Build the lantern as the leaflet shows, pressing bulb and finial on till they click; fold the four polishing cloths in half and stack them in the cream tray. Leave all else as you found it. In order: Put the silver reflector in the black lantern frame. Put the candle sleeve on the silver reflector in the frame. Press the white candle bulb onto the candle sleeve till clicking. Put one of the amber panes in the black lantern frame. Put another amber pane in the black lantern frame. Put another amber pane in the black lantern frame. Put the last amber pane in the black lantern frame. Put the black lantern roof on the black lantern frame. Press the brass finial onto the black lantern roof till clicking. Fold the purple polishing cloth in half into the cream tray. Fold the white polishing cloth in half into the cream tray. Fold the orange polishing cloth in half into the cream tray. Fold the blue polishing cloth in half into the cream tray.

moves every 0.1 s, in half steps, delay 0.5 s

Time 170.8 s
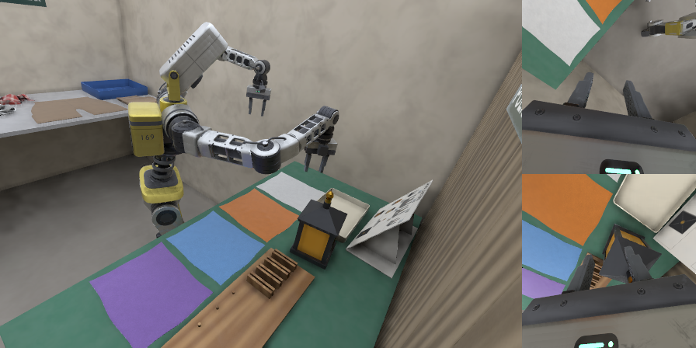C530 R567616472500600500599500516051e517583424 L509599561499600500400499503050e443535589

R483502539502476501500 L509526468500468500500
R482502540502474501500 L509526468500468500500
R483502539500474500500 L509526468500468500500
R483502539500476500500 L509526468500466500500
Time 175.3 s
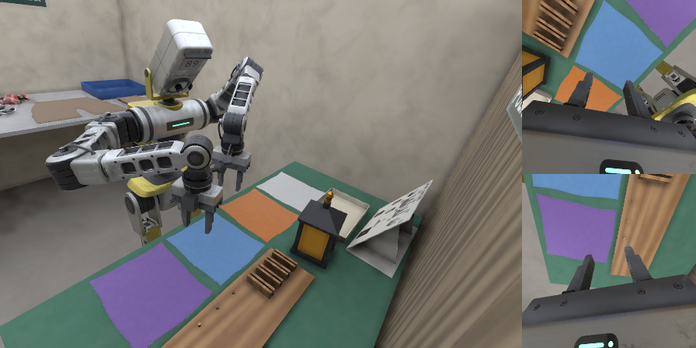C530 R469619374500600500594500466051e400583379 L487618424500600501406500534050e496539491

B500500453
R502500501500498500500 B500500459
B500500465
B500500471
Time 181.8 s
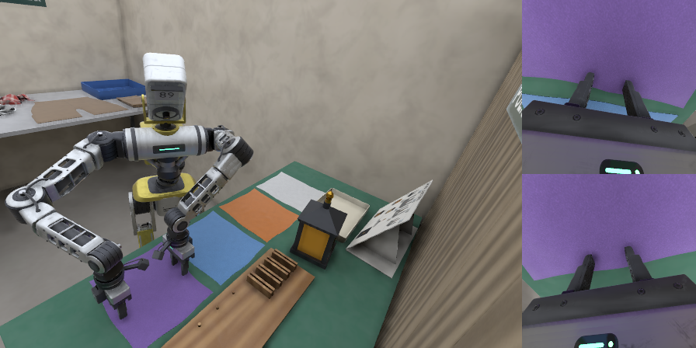C530 R422692364500600500577500436051e358628394 L456692404500600500424500565045e495595447

L502506501500500500497
R500506500500500500508
L502506501500500500497
R500506500500500500508
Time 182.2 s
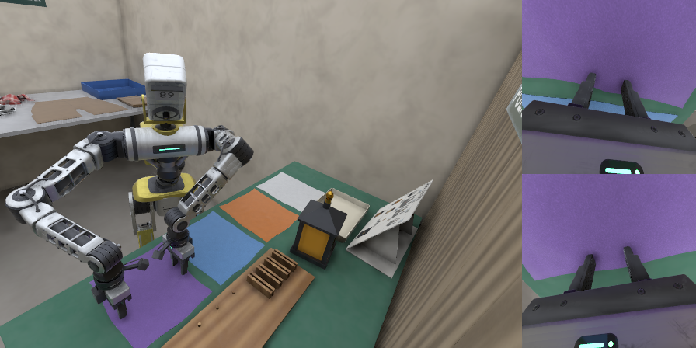C530 R422692363500600500577500436047e358628394 L456692404500600500424500565040e495595447

L503506499503500499497
R501506498501500498508
L502506501500500500497
R501508498500500500508
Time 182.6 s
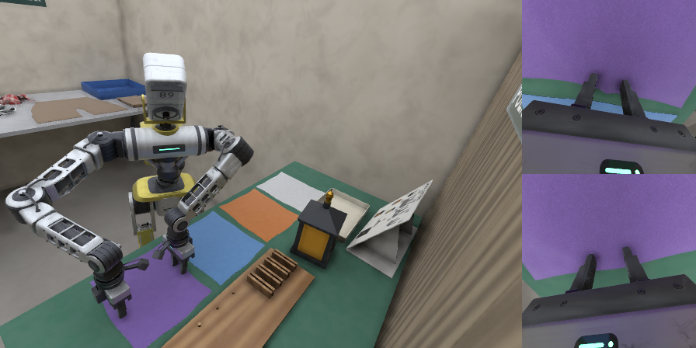C530 R422692364500600500577500436044e358628394 L455692404500600500424500565036e495595447

L500506500500500500497
R500506500500500500508
L502506501501500498497
R500506500501500498508
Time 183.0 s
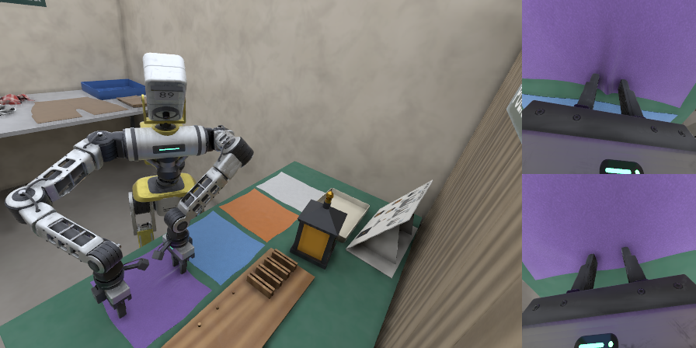C530 R422692364500600500577500436041e358628394 L456692404500600500424500565031e495595447

L502506501500500500497
R501508498500500500508
L502506501502500501497
R501506498500498500508
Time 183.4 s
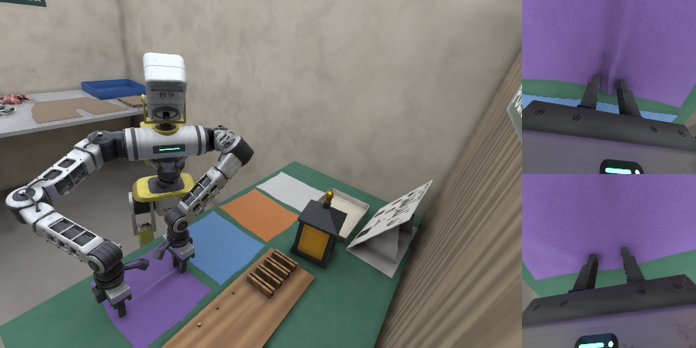C530 R422692363500600500577500436038e358628394 L456692404500600500424500565026e495595447

L502508501501498498497
R500508500500500500508
L500506500500500500497
R500506500500500500508
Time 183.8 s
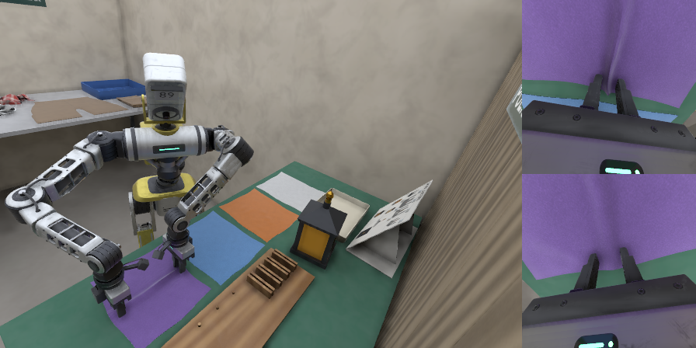C530 R422692364500600500576500436035e358628394 L456692404500600500424500565021e495595447

L502506501502500501497
R500508500501500498508
L502506501500500500497
R500506500500500500508
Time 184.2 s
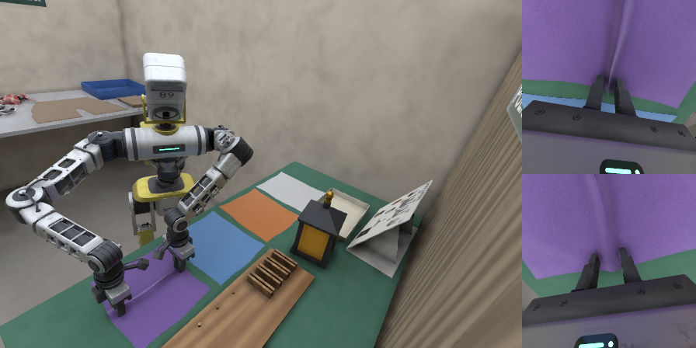C530 R422692363500600500577500436033e358628394 L456692404500600500423500564016e495595447

L500506500501500498497
R501508498500500500508
L502506501500500500497
R501506498500500500508
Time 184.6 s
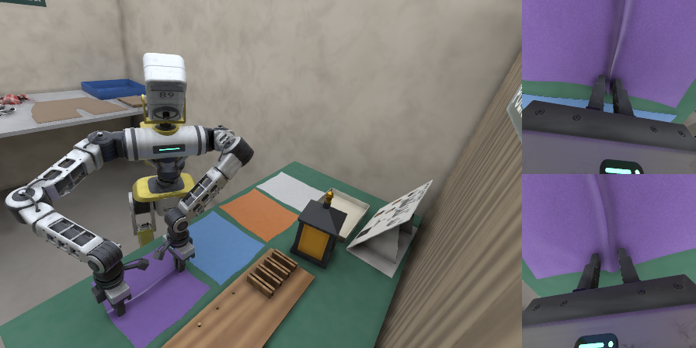C530 R422692364500600500577500436030e357628394 L456692404500600500423500564011e495595447

hold
R500508500501500498508
hold
R500508500500500500508
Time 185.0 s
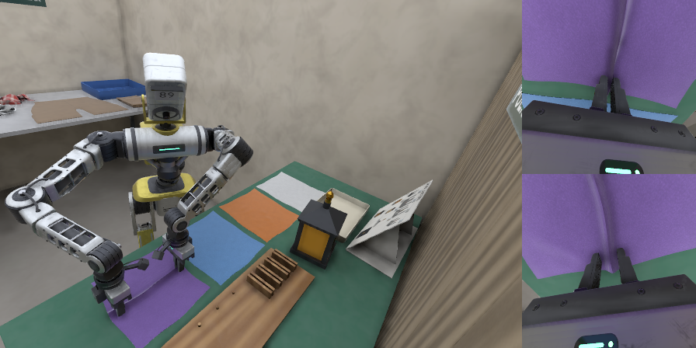C530 R422692364500600500577500436027e358628394 L456692404500600500423500564003e495595447

hold
R501508498500500500508
L502508501
R501506498500500500508
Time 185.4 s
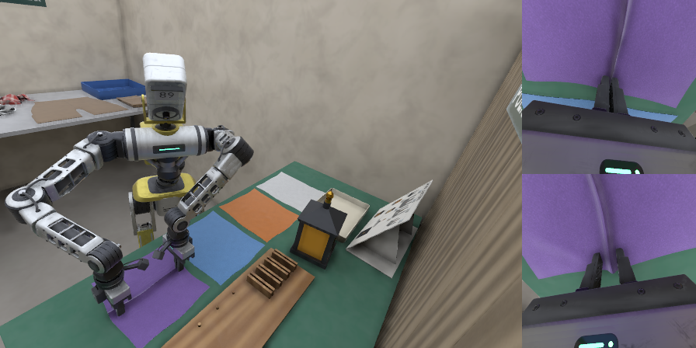C530 R422692364500600500577500436024e357628394 L456692404500600500423500564003e495595447

L502506501
R501508498501500498508
hold
R500506500500500500508
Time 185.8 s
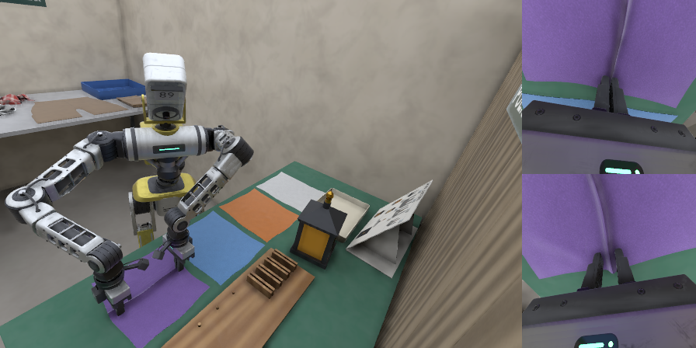C530 R422692364500600500577500436021e358628394 L456692404500600500423500564003e495595447

hold
R501508498500500500508
hold
R500508500500500500508
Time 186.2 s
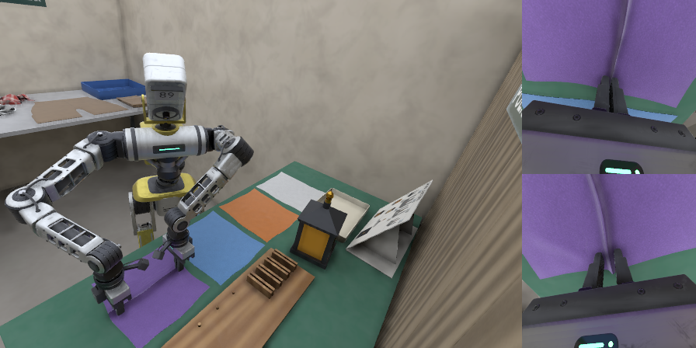C530 R422692363500600500577500436018e358628394 L456692404500600500423500564003e495595447

hold
R500506500500500500508
hold
R501508498501498498508
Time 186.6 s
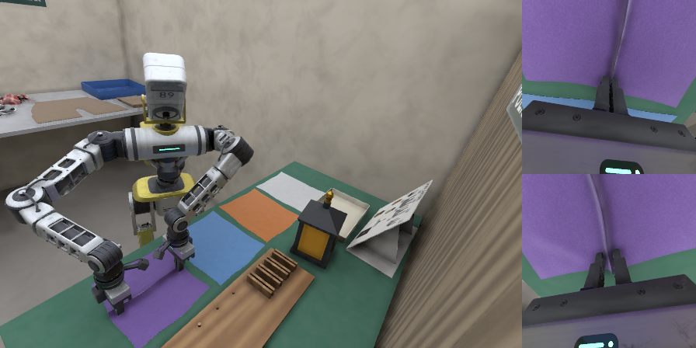C530 R422692364500600500576500436015e358628394 L456692404500600500423500564003e495595447

hold
R501508498500500500508
hold
R500506500500500500508 L502508501
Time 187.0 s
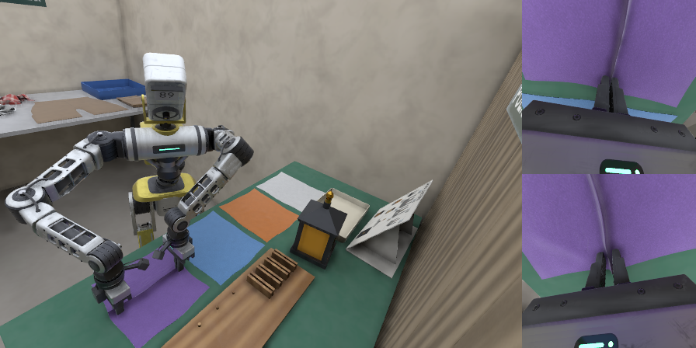C530 R422692364500600500576500436013e358628394 L456692404500600500423500564003e495595447

hold
R501506498500500500508 L502506501
R501508498
R501508498501500498508
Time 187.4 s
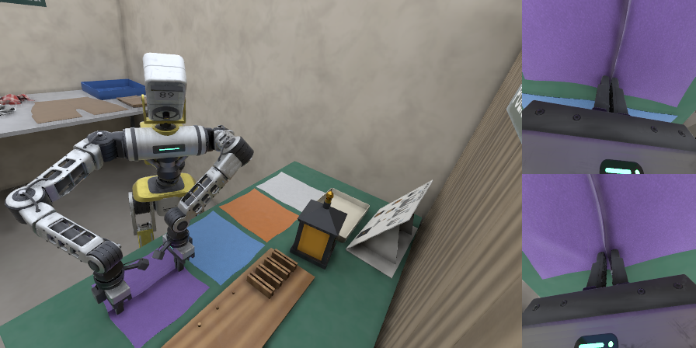C530 R422692364500600500577500436010e358628394 L456692404500600500423500564003e495595447

hold
R498506499500500500508
hold
R500508500500500500508
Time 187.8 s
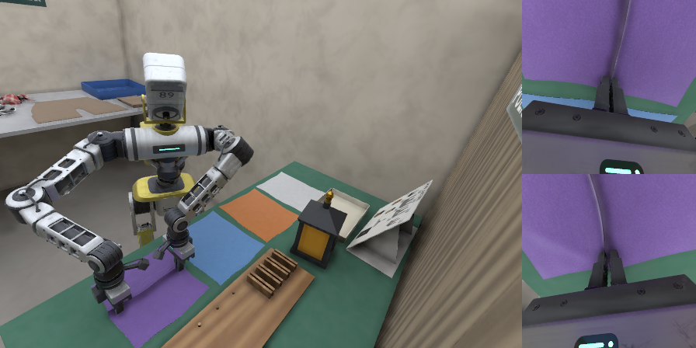C530 R422692364500600500577500436007e358628394 L456692404500600500423500564003e495595447

hold
hold
R500506500500500500490
hold
hold
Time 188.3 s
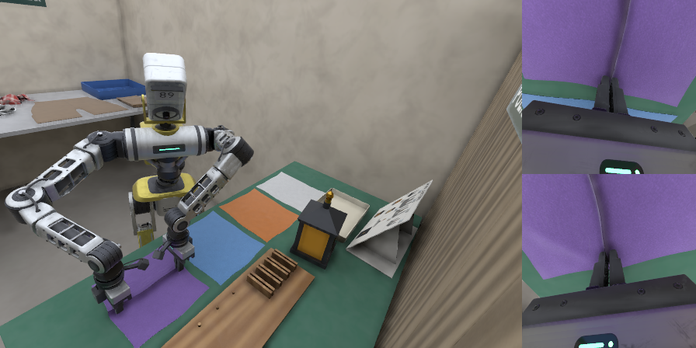C530 R422692364500600500577500436004e358628394 L456692404500600500423500564003e495595447

R498498499 L502498501
R498490499 L502488501
R500474500 L500472500
R500460500 L500460500
R500452500 L500452500
R500446500 L500446500
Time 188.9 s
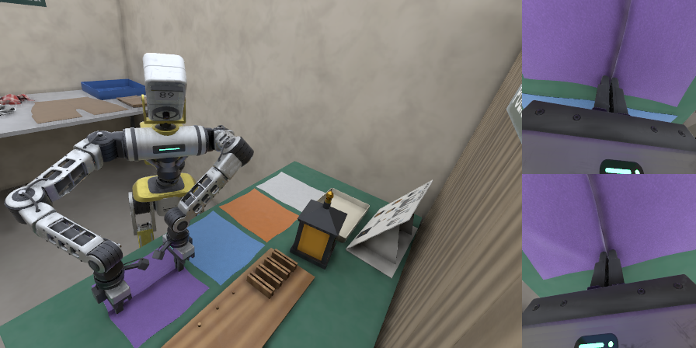C530 R422692364500600500577500436002e357628394 L456692404500600500423500564003e495594447

R501438498 L500438500
R500434500 L500434500
R500434500 L500434500
R500434500 L500434500
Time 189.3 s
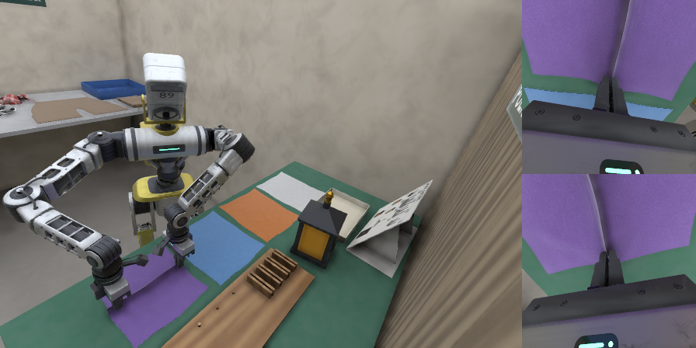C530 R422685364500600500577499436002e357625394 L456685404500600500423500564003e496590449

R500432500 L500432500
R500432500 L500432500
R498438499 L500438500e497472517
R500442500 L500444500e496474516
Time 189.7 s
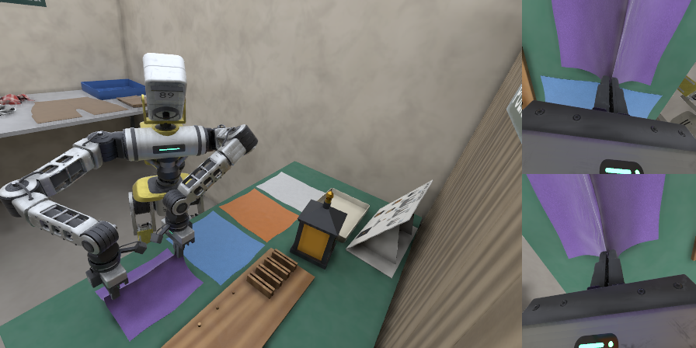C530 R422671363500600500577499436002e356619393 L456671404500600500423500564003e498583452

R500448500 L500448500e498480512
R501454498 L500454500e499484511
R501464498e506476501 L500464500e498486508
R500472500e504478500 L500472500
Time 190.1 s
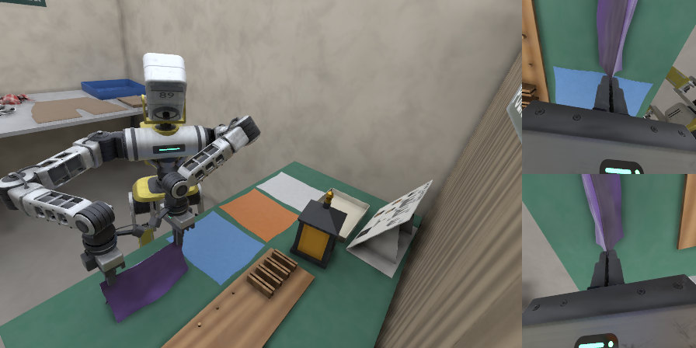C530 R422657363500600500577499436002e357613393 L456656404500600500423500564003e499576456

R500482500e502482501 L500482500
R500490500e502484501 L500490500
Re499488502 L501496498
hold
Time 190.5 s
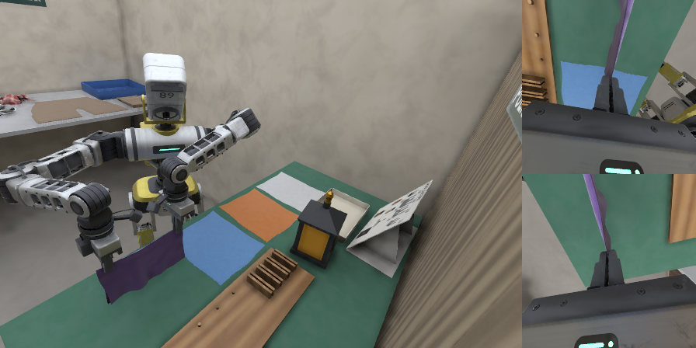C530 R422646363500600500577499436002e359608393 L456646404500600500423500564003e498572459

hold
L500500500
hold
hold
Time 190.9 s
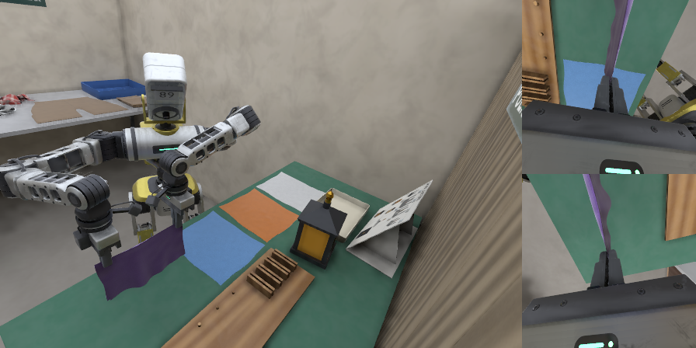C530 R422642363500600500577500436002e359605393 L456642404500600500423500564003e498571460

hold
hold
hold
hold
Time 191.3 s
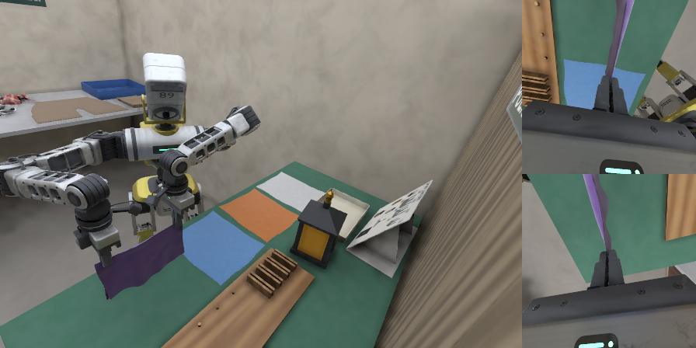C530 R422642363500600500577500436002e359605393 L456642404500600500423500564003e498571460

hold
hold
hold
B500500499
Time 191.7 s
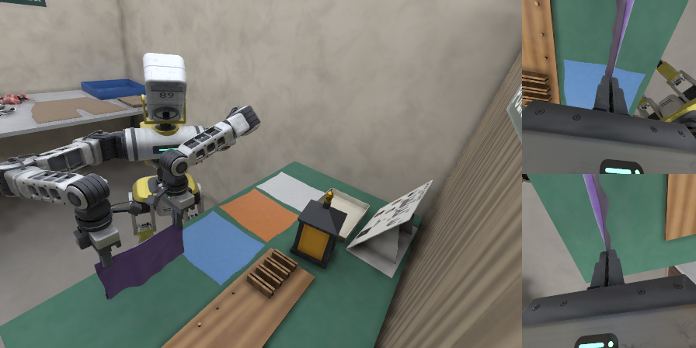C530 R422642363500600500577500436002e359605393 L456642404500600500423500564003e498571460

B499500493
B497500483
R498498499 B494500471
R496498500 B492500460
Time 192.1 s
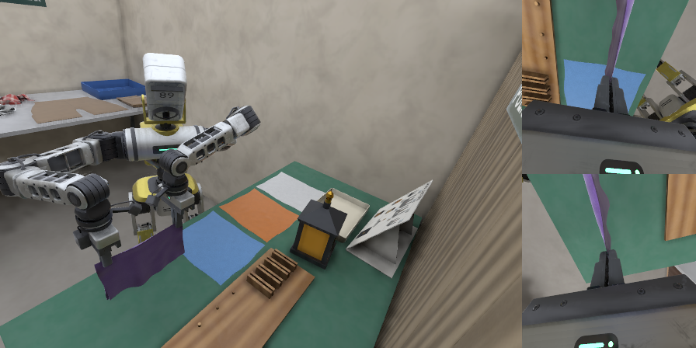C530 R422642363500600500577500436002e359605393 L456642404500600500423500564003e498571460

L497500501 B490500451
B489501443
B488501436
L500498500500502500500 B487501430
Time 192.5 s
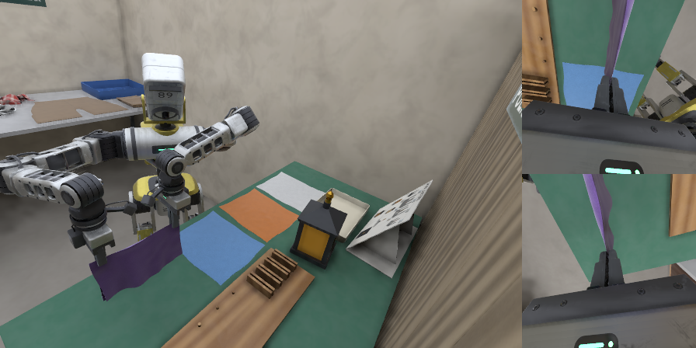C530 R415642364500600500574500432002e353605397 L450642403500600500426500568003e495571457

R497500501 B486501426
L499500502 B485501423
B485501422
B485501423
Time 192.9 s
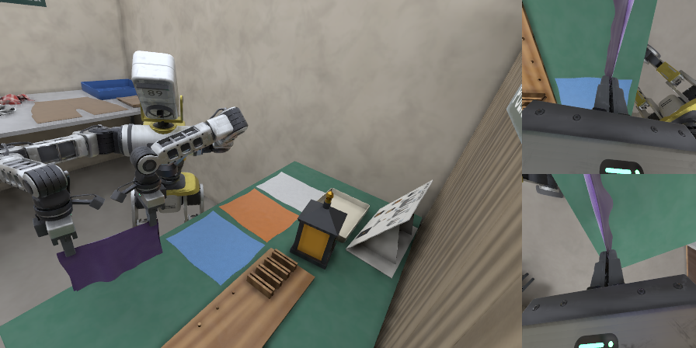C530 R390642371500600500561500421002e334605414 L431642403500600500439500579003e485571448

L500500500 B486501425
R500500500502502501500 B487501429
B488501434
B489501441
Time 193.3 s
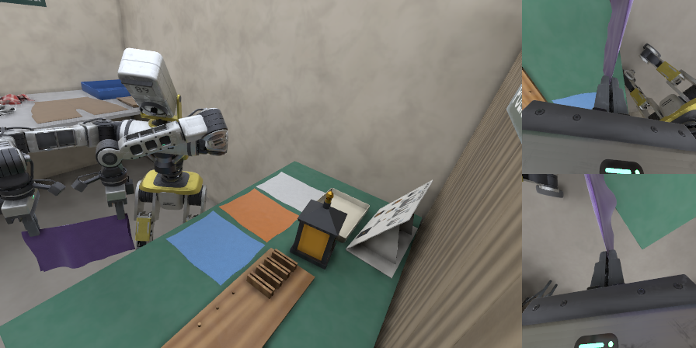C530 R358642387500600500541499409002e314605442 L406642408500600500460500592003e468571440

L503500499 B490500449
R501500498 B492500458
R501500498 B494500468
B496500479
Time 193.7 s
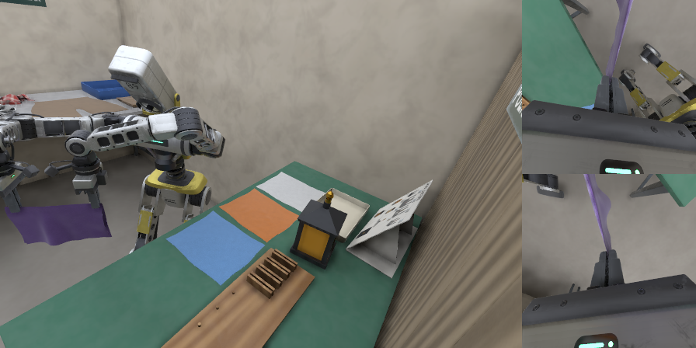C530 R332642408500600500519500402002e301605471 L383642418500600500481500598003e452571436

R501500498 B498500490
R502500497500498500500 L503500499 B496500498
B488500501
L502498501500498500500 B476500501
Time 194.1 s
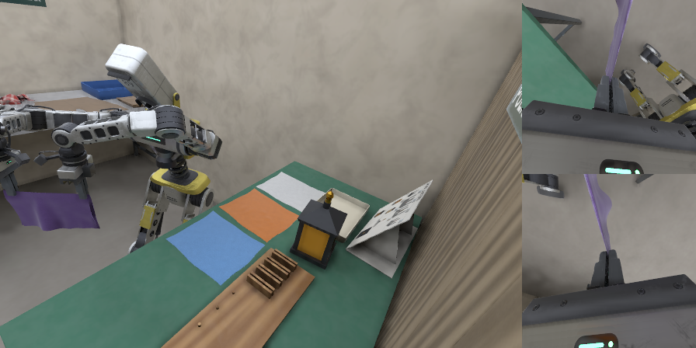C530 R319642423500600500506500400002e297605490 L371642427500600500494500600003e441571435

B465500500
L501498503 B455500500
B448500501
B442500501
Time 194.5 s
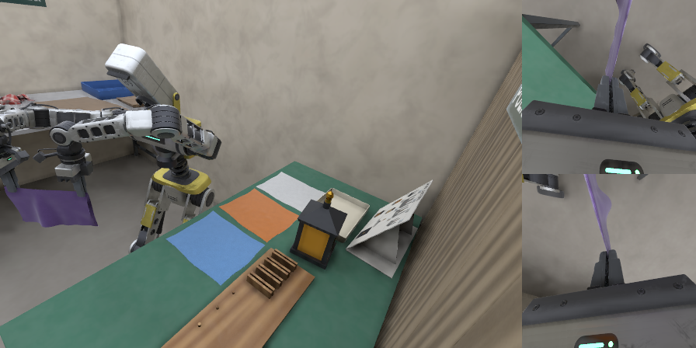C530 R319642426500600501506500400002e298605494 L371642429500600500495500600003e441571437

B437500501
B435500501
B435500501
R500500500 B436500501
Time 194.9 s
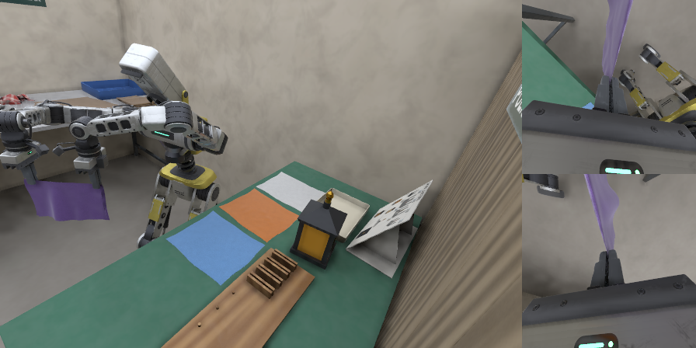C530 R326642444500600500506500400002e304605511 L378642447500600500494500600003e448571454

B440500501
B446500500
B453500500
B461500501
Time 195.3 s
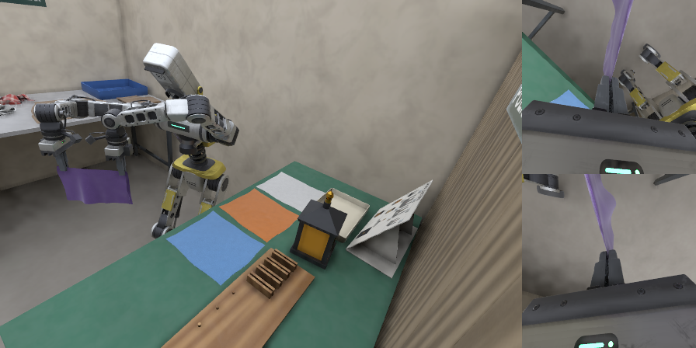C530 R336642470500600500506500400002e315605537 L388642473500600500494500600003e458571481

B471500501
B482500500
hold
B499500505
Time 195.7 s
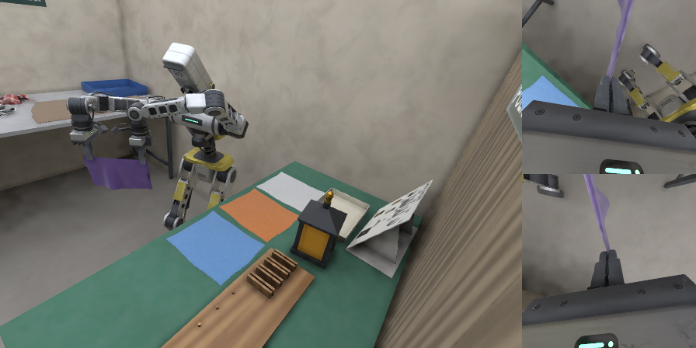C530 R345642493500600500506500400002e323605559 L397642496500600500494500600003e467571503

B500500513
B498500522
B496500531
L502500501 B495500540
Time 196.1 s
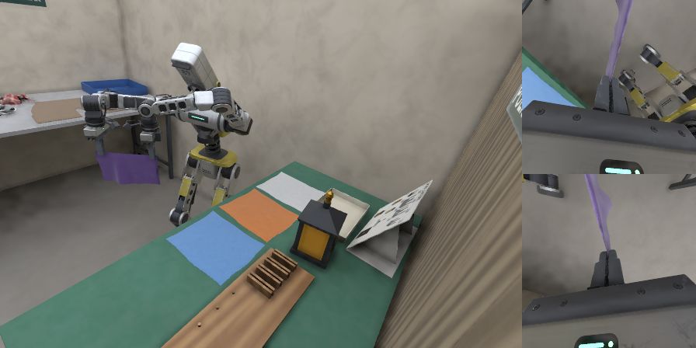C530 R348642501500600500506500400002e327605568 L400642505500600500494500600003e470571512

R501500498 B494500548
L503500499 B493500555
B493500561
R502500501 B492499567
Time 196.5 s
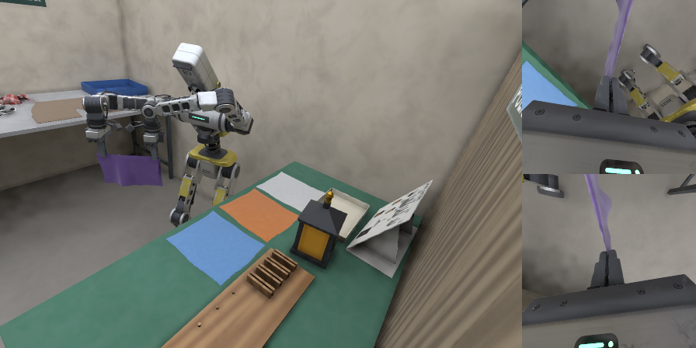C530 R355642496500600500512500401002e329605561 L406642502500600500488500599003e476571514

B492499571
B491499575
B491500578
L502500501 B491500580
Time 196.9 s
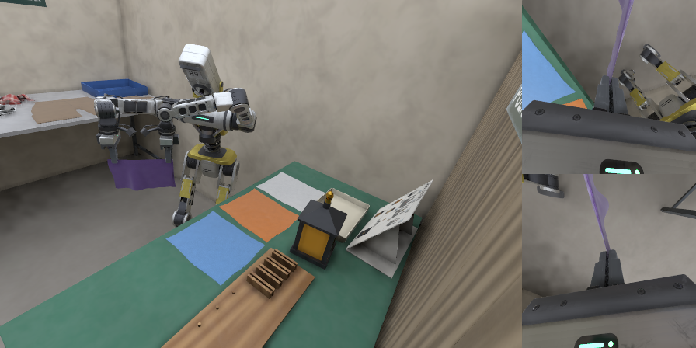C530 R374642485500600500528500404002e338605545 L424642500500600500472500596003e491571523

B491499581
B491499581
R500498500 B491499579
B492499576
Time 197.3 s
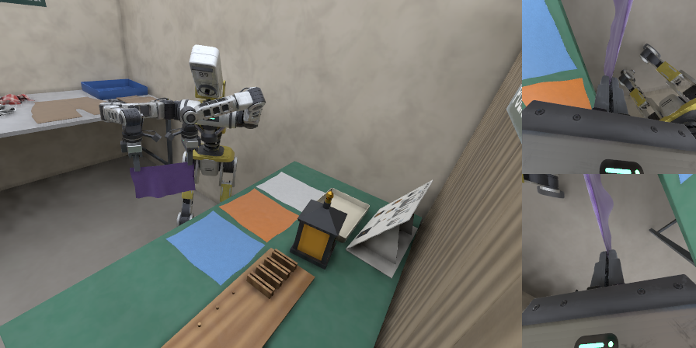C530 R403642476500600500549500413002e354605526 L448642502500600500451500587003e508571539

B492499573
R498500499 B492500568
B493500562
B494500556
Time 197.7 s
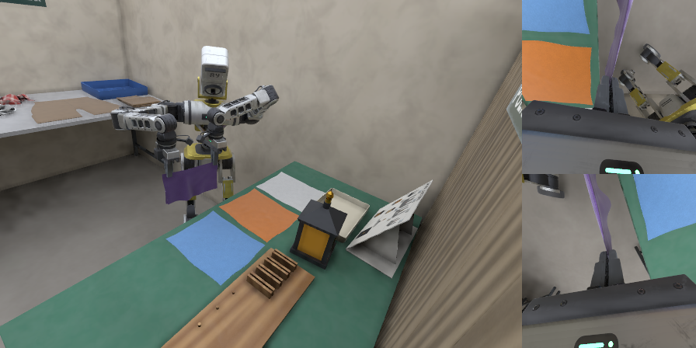C530 R436642473500600500569500428002e376605510 L473642509500600500431500572003e522571560

R498502499 L499500497 B495500550
B495500542
R498500499 B496500533
L497500501 B497500525
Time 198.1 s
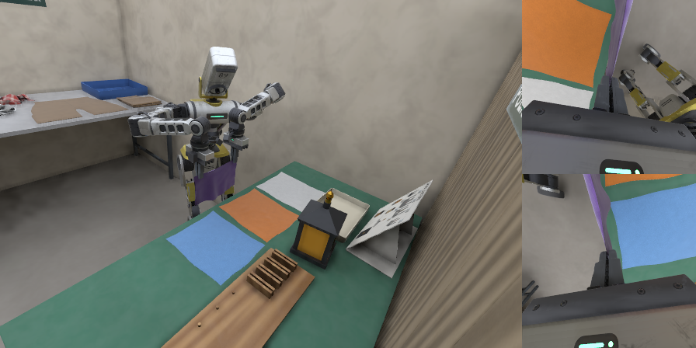C530 R463642477500600500583500444002e398604501 L493642521500600500417500556003e529571581

B498500516
R498500499 L498500499
hold
hold
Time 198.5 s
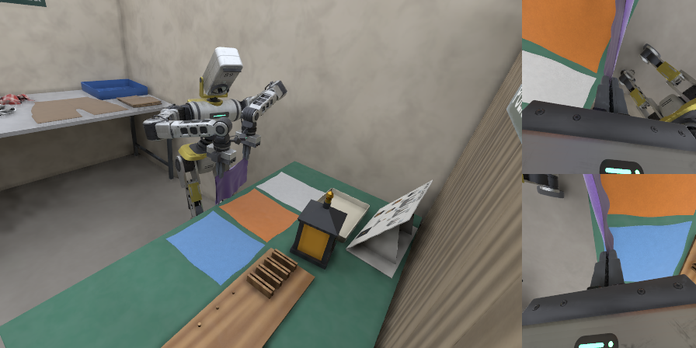C530 R480642483500600500589500455002e412605497 L503642530500600500411500545003e532571594

R500500500
hold
hold
hold
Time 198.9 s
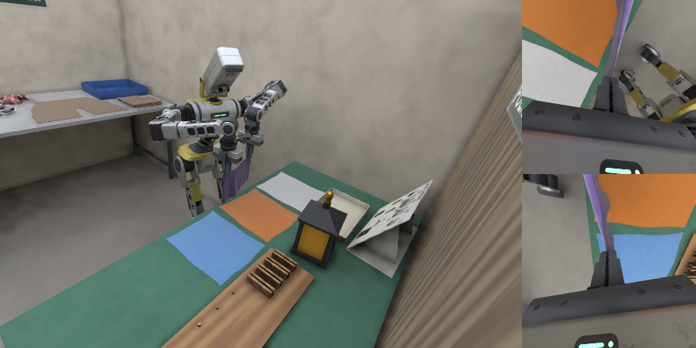C530 R483642484500600500591500458002e414605497 L505642532500600500409500542003e532571597

hold
hold
hold
hold
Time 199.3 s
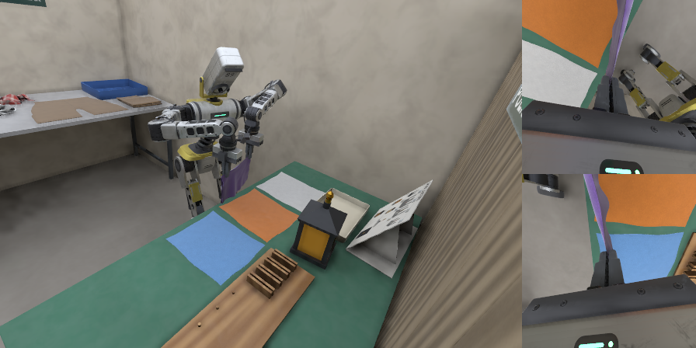C530 R483642484500600500591500458002e414605497 L505642532500600500409500542003e532571597

hold
hold
hold
hold
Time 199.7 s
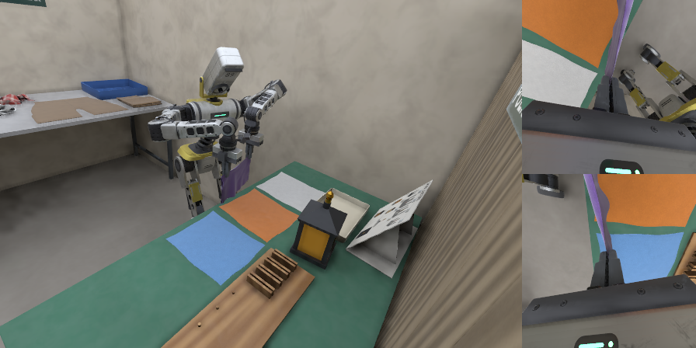C530 R483642484500600500591500458002e414605497 L505642532500600500409500542003e532571597

hold
hold
B502500501
B510500506
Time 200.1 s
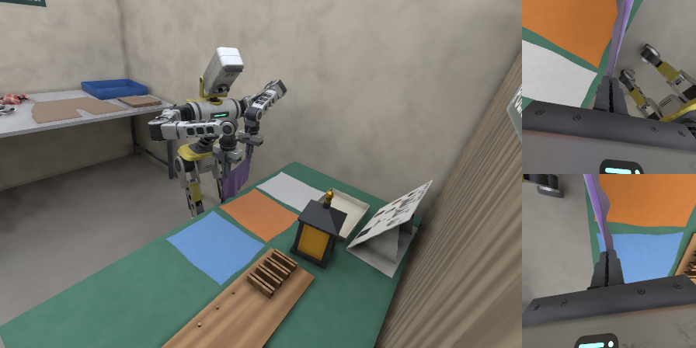C530 R483642484500600500591500458002e414605497 L505642532500600500409500542003e532571597

B523500513
B538501521
B549501528
R505502498 B556502533
B559502534
